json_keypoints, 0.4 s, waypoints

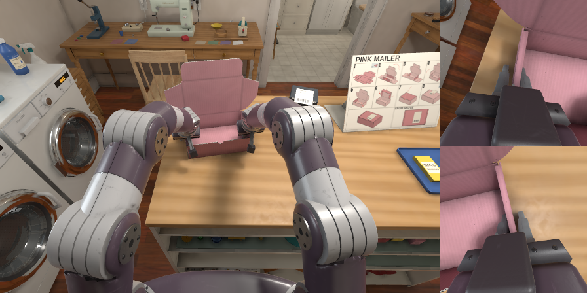R 655 -112 888, 57 -2 -82, 11 -99 10, 21. L 627 136 887, 53 17 -83, 19 -98 -8, 22. Base. Head 0 47. Camera 15 -1 1485, 68 0 -73, 0 -100 0
{"right": {"points": [586.6, -109.2, 986.4, 652.4, -91.7, 885.4, 656.7, -132.4, 889.6]}, "left": {"points": [563.1, 116.2, 986.6, 631.1, 116.0, 885.5, 623.3, 156.8, 888.8]}, "base": [0.0, 0.0, 0.000], "head": [-0.001, 0.821]}

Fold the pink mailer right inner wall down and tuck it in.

{"right": {"points": [590.1, -109.2, 983.0, 655.8, -91.9, 882.0, 660.1, -132.3, 886.2]}, "left": {"points": [566.5, 116.2, 983.3, 634.4, 116.5, 882.2, 626.7, 156.4, 885.4]}, "base": [0.0, 0.2, 0.000], "head": [0.001, 0.821]}
